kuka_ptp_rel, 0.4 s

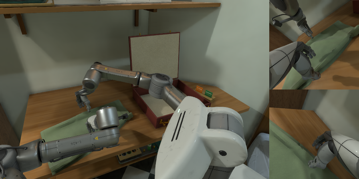R joints 86 38 -65 63 -112 72 -141, 781 -71 59, -7 -1 -100, 99 9 -7, 56, tips 13 15 134, 25 87 136, 6 87 135, -11 88 132. L joints 82 33 -75 128 46 -102 106, 559 -37 50, 9 1 -100, -100 1 -9, 64, tips 12 -11 134, 25 -91 135, 7 -91 135, -11 -91 131. Torso joints 506. Base. Camera 3 216 659, 65 -55 -52, -64 -77 1

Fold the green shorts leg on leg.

R: PTP_REL {A1 -0.97, A2 -1.18, A3 -0.65, A4 -1.04, A5 -0.85, A6 -1.49, A7 0.28}
R: GRIP(56.3)
L: PTP_REL {A1 -1.04, A2 -1.35, A3 -1.49, A4 -0.91, A5 -1.99, A6 0.31, A7 0.58}
L: GRIP(63.6)
